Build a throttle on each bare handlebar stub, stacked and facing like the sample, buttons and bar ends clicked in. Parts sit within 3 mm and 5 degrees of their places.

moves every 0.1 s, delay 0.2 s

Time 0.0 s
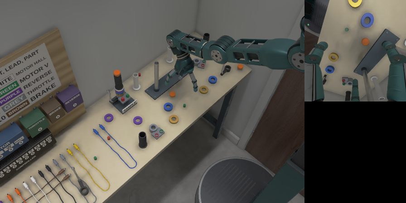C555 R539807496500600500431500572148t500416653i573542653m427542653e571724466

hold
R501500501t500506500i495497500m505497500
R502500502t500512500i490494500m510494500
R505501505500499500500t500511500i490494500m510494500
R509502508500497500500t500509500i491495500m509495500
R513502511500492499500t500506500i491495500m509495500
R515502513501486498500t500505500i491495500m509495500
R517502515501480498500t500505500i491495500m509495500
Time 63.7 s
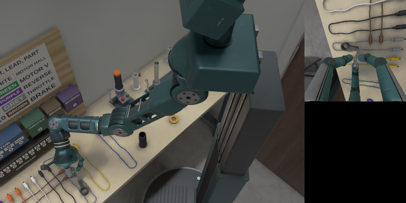C555 R419811377510598484487517598015t500485652i514508652m487507653e474742395

Rt500506500i495497500m505497500
Rt500501499i499499499m501499499
Rt500506496i491495495m509495494
Rt500513492i483490489m517491488
Rt500517490i479488485m521488484
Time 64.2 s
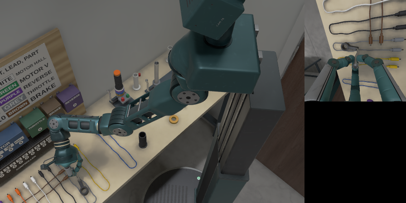C555 R419811377510598483487518598006t500489654i511506653m491505654e474742395

Rm520489486
R500499500
R500497500
R500495500
R500491501
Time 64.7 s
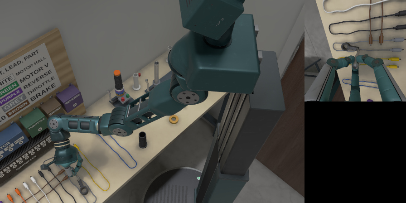C555 R419811377510598483487518598003t500490652i510506652m493504651e474742395

R498487503
R491484509500500501500
R484484517501500502500
R479484528502500504500
R478485537503500507500
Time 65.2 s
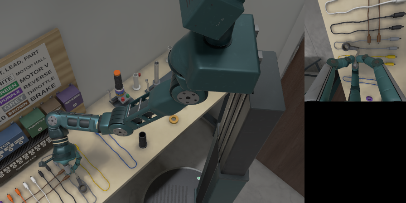C555 R417806379509598483487518598003t500490652i510506652m493504651e474742396

R483485545504501510500
R490486549505501513500
R503489551506501517500
R516491550507501520500
R528493546508501521500
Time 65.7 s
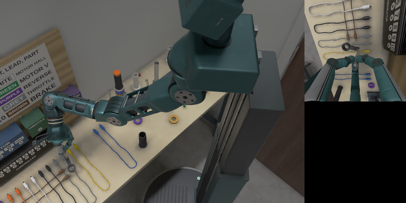C555 R407798399494599489486510599003t500490652i510506652m493504651e471738405

R536494541508501521500
R541497536508501522500
R544498532509501522500
R546498529512497520500
R546498527516493518500
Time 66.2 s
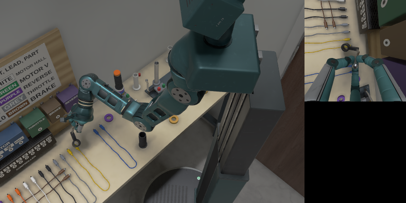C555 R421794424456590502488491599003t500490652i510506652m493504651e499755406

R544499525521489514500
R542499523524487510500
R543499522526486506500
R544499523527486504500
R544499523526486500500
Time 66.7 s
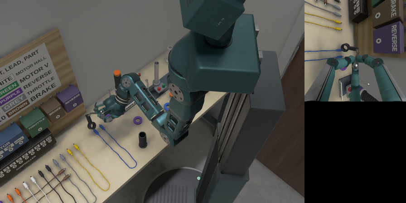C555 R445792439429568518481457588003t500490652i510506652m493504651e523761395

R545498523526487496500
R545498523525487492500
R545497524524487489500
R544496524522487486500
R544496524520487483500
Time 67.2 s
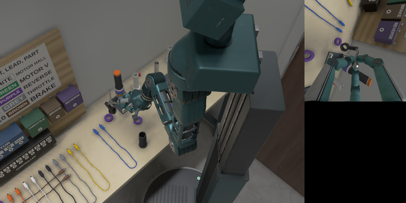C555 R469791451423558528461423551003t500490652i510506652m493504651e530762385

R542495524518487479500
R541494525516487477500
R540494525514486476500
R539493525513486475500
R536492526511485474500
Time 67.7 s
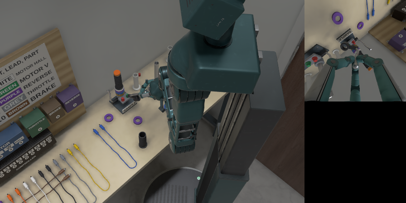C555 R492788463436570532429430510003t500490652i510506652m493504651e528762387

R534490527508484473500
R533488529506484472500
R530486532505485473500
R525482537501488474500
R518477541497493475500
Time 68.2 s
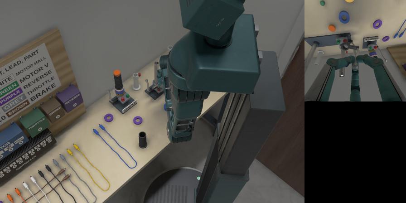C555 R513784477465588531407471476003t500490652i510506652m493504651e527761398

R508472544495497478500
R498468544495500481500
R489464543495502484500
R483463539496502486500
R484465533497501490500
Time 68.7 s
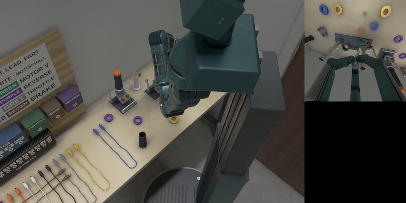C555 R522771498501597523407509464003t500490652i510506652m493504651e519753425

R489468527498501494500
R497474521499501497500
R502481515
R504489509501500499500
R503494504
